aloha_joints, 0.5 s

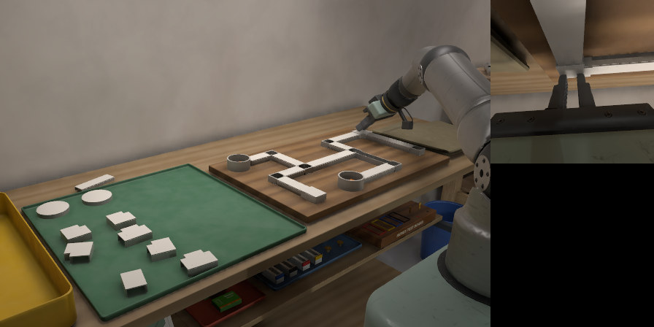R joints 43 74 -13 39 60 48 102, 687 -525 56, 70 0 -72, 0 100 -1, 14. Torso joints 512. Camera -165 642 477, 72 -58 -37, -63 -78 1
[0.746, 1.285, -0.220, 0.686, 1.051, 0.833, 1.779, 0.13, 0.512]

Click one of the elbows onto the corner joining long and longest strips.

[0.684, 1.152, -0.231, 0.854, 0.994, 0.871, 1.759, 0.13, 0.511]
